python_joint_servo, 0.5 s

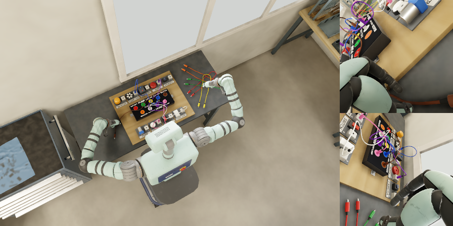R joints -13 75 47 103 140 -104 -27, 357 -502 1061, 23 -13 -97, 51 86 0, 11, tips 13 23 104, 13 55 105, 5 36 62. L joints 47 60 -48 99 117 -71 -33, 452 186 843, 0 0 -100, -4 100 0, 11, tips 13 -23 105, 13 -56 105, 6 -37 62. Torso joints 244. Base. Camera -151 214 2694, 26 -22 -94, -48 -88 7
right.servo_j([-0.232, 1.313, 0.812, 1.805, 2.440, -1.820, -0.469])
right.gripper.move(0.011)
right.move_thumb(0.013, 0.023, 0.104)
right.move_index(0.013, 0.055, 0.105)
right.move_middle(0.005, 0.036, 0.062)
left.servo_j([0.812, 1.040, -0.844, 1.734, 2.037, -1.240, -0.575])
left.gripper.move(0.011)
left.move_thumb(0.013, -0.023, 0.105)
left.move_index(0.013, -0.056, 0.105)
left.move_middle(0.006, -0.037, 0.062)
torso.move(0.244)
base.move(0.000, 0.000, 0.000)

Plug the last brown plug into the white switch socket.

right.move_index(0.013, 0.056, 0.105)
right.move_middle(0.005, 0.037, 0.062)
left.servo_j([0.883, 1.103, -0.825, 1.799, 2.114, -1.292, -0.489])
left.move_thumb(0.012, -0.023, 0.105)
left.move_index(0.012, -0.056, 0.106)
